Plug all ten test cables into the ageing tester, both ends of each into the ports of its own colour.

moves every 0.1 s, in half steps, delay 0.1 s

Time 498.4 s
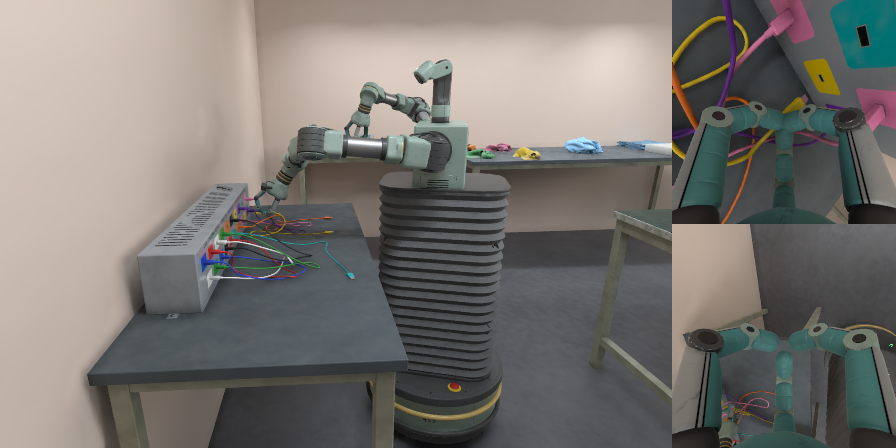C518 R520558748468593521577538449013t500486632i512507632m487508633e599523765 L429612628444583500417444499000t500505631i507497632m493497631e485539565

L475500495
hold
hold
hold
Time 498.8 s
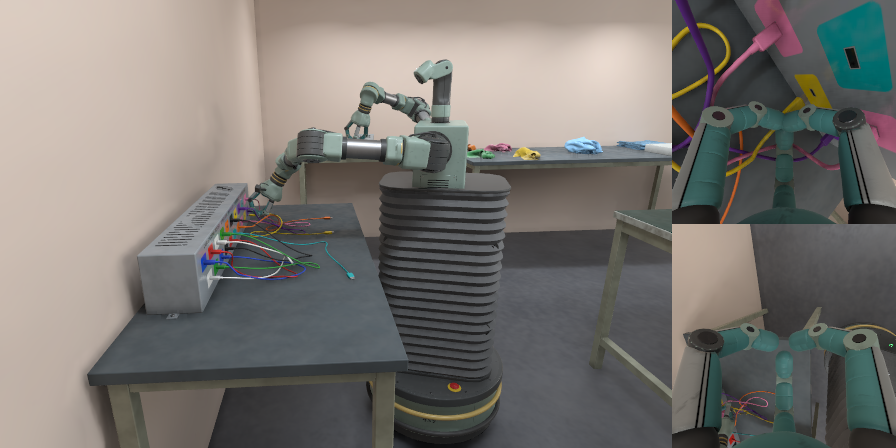C518 R520558747468593521577538449013t500486632i512507632m487508633e599523765 L425612627445583499417445499000t500505631i507497632m493497631e485541566

hold
L500498498
L496498499
L494496501
L492496501
L492496501
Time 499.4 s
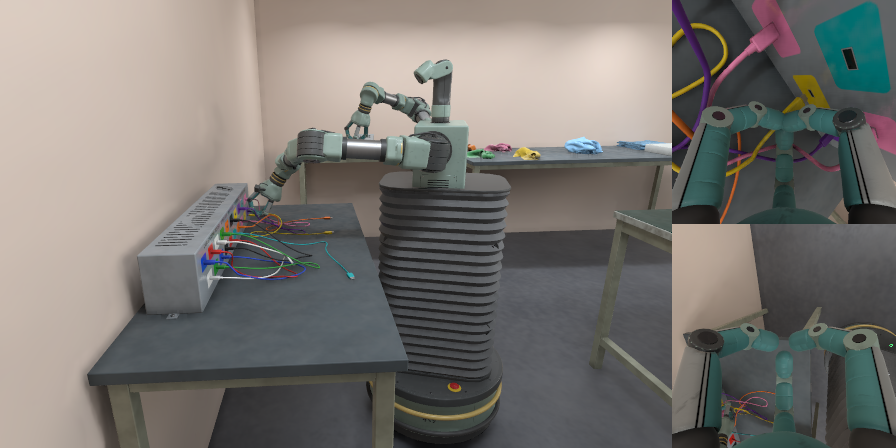C518 R520558747468593521577538449013t500486632i512507632m487508633e599523765 L424612628445583499417444499000t500505631i507497632m493497631e485541567

L492496499
L494498499
L496502501
L496506503
